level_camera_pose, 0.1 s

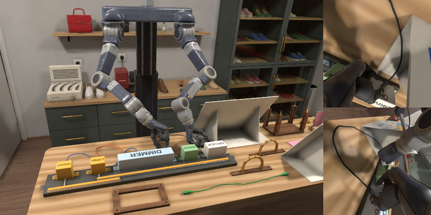R 18 637 970, 14 88 -44, 97 -3 26, 12, tips 16 28 124, 16 67 125, 7 43 70, -10 42 61, -22 40 55. L 241 651 1028, 89 39 -26, 43 -89 15, 12, tips 16 -27 124, 15 -65 125, 7 -43 69, -10 -41 61, -22 -40 55. Base. Camera 704, 1 41 91, 100 -3 0
R505659493514588456597497526012t500500500i500500500m500500500r500500500l500500500 L560663507589539474543411515012t500500500i500500500m500500500r500500500l500500500 B500500500

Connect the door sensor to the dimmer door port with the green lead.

R501654495512588455598497521012t499499500i500499500m500500502r500497503l501499504 L554660507589539474543411515012m499500502r500501505l501501504
